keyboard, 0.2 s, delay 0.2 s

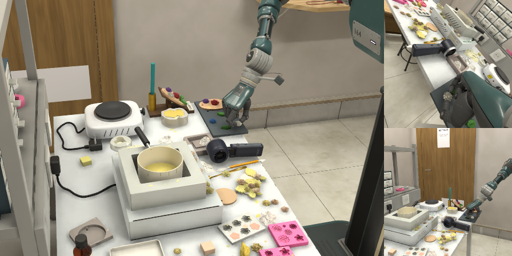R 171 814 1366, 0 100 -1, -71 0 -70, 9, tips 17 29 107, 18 63 108, 6 44 67, -10 41 60, -22 41 55. Base. Camera 831, 1 52 86, 100 -2 0

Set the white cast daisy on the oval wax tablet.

> a18 r1 w24 e11 x9
